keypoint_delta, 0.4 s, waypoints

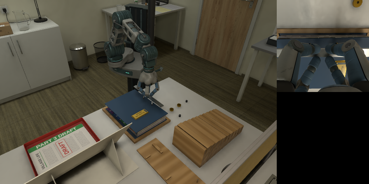R 51 720 965, -1 100 0, -13 0 -99, 22, tips 0 -20 156, 21 0 157, 0 21 157, -21 0 157. Base. Camera 1597, 0 59 81, 100 1 0

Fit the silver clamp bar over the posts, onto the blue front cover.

R501507500498501486502501516t500531479i455500463m500454463r545500463
